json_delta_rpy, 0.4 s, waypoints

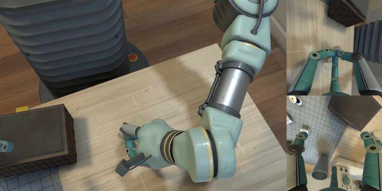R 593 -145 229, 0 0 -100, 0 100 0, 142, tips 0 -82 147, 71 41 147, -71 41 147. L 510 102 79, -45 -46 -76, -53 -55 65, 0, tips 0 9 144, 7 0 142, -7 -1 142. Camera 705 99 691, -43 8 -90, 22 97 -2

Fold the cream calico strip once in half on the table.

{"right": {"position": {"x": -0.1, "y": 0.1, "z": 0.1}, "rotation": {"roll": 0.0, "pitch": -0.1, "yaw": 0.0}}, "left": {"position": {"x": -3.0, "y": 0.8, "z": -4.2}, "rotation": {"roll": 0.0, "pitch": -0.2, "yaw": -0.4}, "grip": 0.07, "thumb": {"thumb_x": 0.0, "thumb_y": -16.9, "thumb_z": -10.6}, "index": {"index_x": -20.4, "index_y": 7.5, "index_z": -14.4}, "middle": {"middle_x": 20.8, "middle_y": 9.1, "middle_z": -14.3}}}
